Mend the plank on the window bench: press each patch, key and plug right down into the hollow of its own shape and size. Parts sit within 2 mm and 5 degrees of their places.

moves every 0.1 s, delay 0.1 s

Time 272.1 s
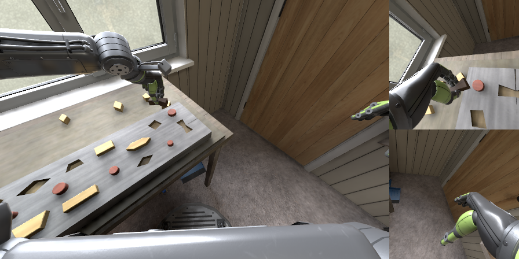C552 R616568301499600500512500599096t515488623i521606624m504606625r487607622l472604602e631563218 L469580349499600500476500403010t515467624i523442625m506442625r490457556l478458551e397519287 E498551

L539502467499533499500e504504506
L537504469499532499500
L534506472500528499500
L524509480500520499500
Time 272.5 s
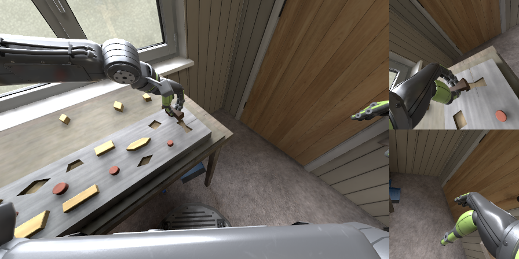C552 R616568301499600500512500599096t515488623i521606624m504606625r487607622l472604602e631563218 L486581335500600501433500426010t515467624i523442625m506442625r490457556l478458551e398521289 E498551

L515511487499513500500
L506510494499506500500t501476490
L501506499
L499503501500500499500
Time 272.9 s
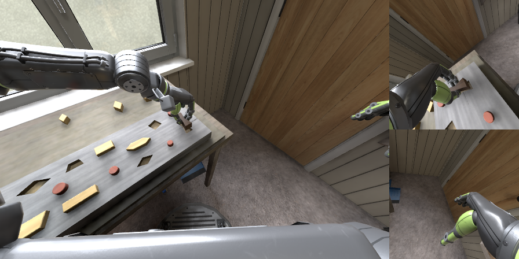C552 R616568301500600500512500599096t515488623i521606624m504606625r487607622l472604602e631563218 L492585330500600500422500438010t515467624i523442625m506442625r490457556l478458551e400524292 E498551

hold
hold
hold
L499503500501499498500
L500506499502498496500
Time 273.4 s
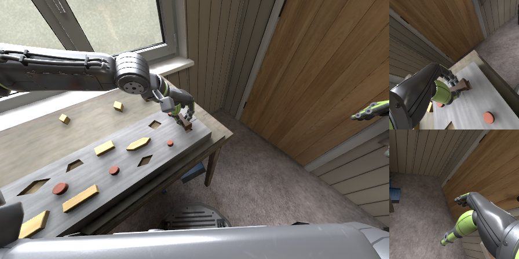C552 R616568301500600500512500599096t515488623i521606624m504606625r487607622l472604602e631563218 L492586330500600500422500438010t515467624i523442625m506442625r490457556l478458551e400524292 E498551

L500507499
L500507500
L500507500e501500501
L499507500
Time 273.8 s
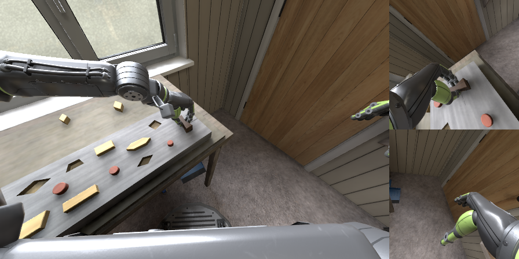C552 R616568301500600500512500599096t515488623i521606624m504606625r487607622l472604602e631563218 L492589330504600502423504437010t515467624i523442625m506442625r490457556l478458551e399527293 E498551

L499508500
L499510500500500500500
L498509500
L498508500
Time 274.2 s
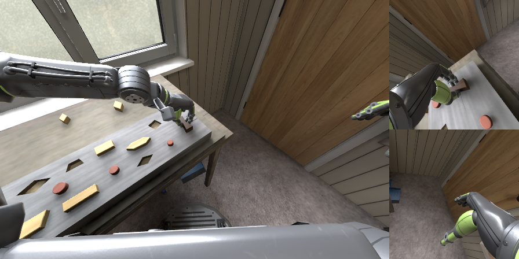C552 R616568301499600500512500599096t515488623i521606624m504606625r487607622l472604602e631563218 L492590330504600503423505437010t514467624i523442625m506442625r490457556l478458551e399527293 E498551

hold
hold
L498505500t501482494i499509496m500509495
L498503500t500494499i500503499m500503499
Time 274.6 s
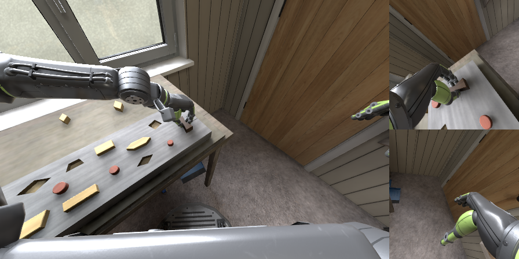C552 R616568301500600500512500599096t515488623i521606624m504606625r487607622l472604602e631563218 L492590330504600503423505437010t514467623i523442625m506442625r490457556l478458551e399527293 E498551

L498502500t500501500i500499500m500499500
L498499500t500503500i500497500m499497500
L498492500t500504500i499496500m500496500
L498486500
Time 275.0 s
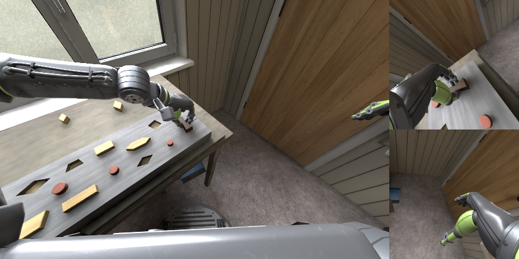C552 R616568301499600500512500599096t515488623i521606624m504606625r487607622l472604602e631563218 L492590330504600502423505437016t514470624i523439625m506439626r490457556l478458551e399527293 E498551

L497485498498500501500t500500499i500497500m500498500
L495489496496501503500t501499500i501498500m500498500r500501502l500501501
L491494495494501505500r500502506l501502505
L490499494493501506500t501500501i501499500r500502504l501503505
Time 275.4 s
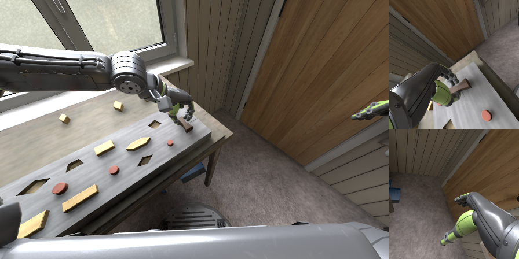C552 R616568301500600500512500599096t515488623i521606624m504606625r487607622l472604602e631563218 L490584329501600499422500437020t514471623i523436625m506436626r490458557l478459551e399524291 E498551

L493505496495500504500r500501506l501502505e503496501
L498510499r500501505l500500503
L500513500l500499503
L499516500r500500502l500500502
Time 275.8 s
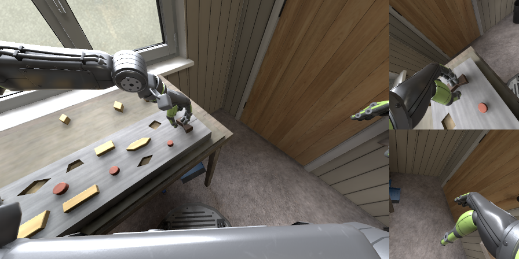C552 R616569301500600500512500599096t515488623i521606624m504606625r487607622l472604602e631563218 L488587327497600493422493437018t515471624i523438625m506438625r490460564l478461557e399523292 E498551

L498520500m500496501r500500501
L497522500i501494502m501494502
L496521499i502491504m501492503
L496518499i502489504m501491504
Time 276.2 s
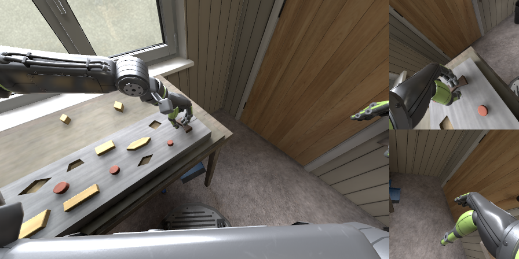C552 R616569301499600500512500599096t515488623i521606624m504606625r487607622l472604602e631563218 L489589328498600495422495437015t515471624i523442622m506441622r490460566l478461559e399525293 E498551

Li502488505m501490505
Li502486505m501489505
L496515498t500506500i502478505m501481505
L496502499t500517500i502468503m500467503
L495488502498499502500i502465501m500467502l501500501
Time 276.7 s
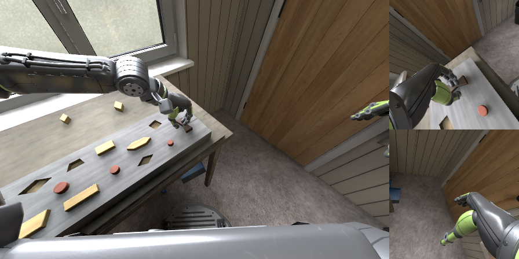C552 R616568301500600500512500599096t515488623i521606624m504606625r487607622l472604602e631563219 L489589329498600495422495437015t515471624i523442623m506440623r490460566l478461559e399525293 E498551

L491479515503492499500t500510500i501466498m500472500e497488491
L485475527506483497500i500497499m500499499
L477483540505475498500i499511500m500511500
L473493550503469499500i499515501m500514500
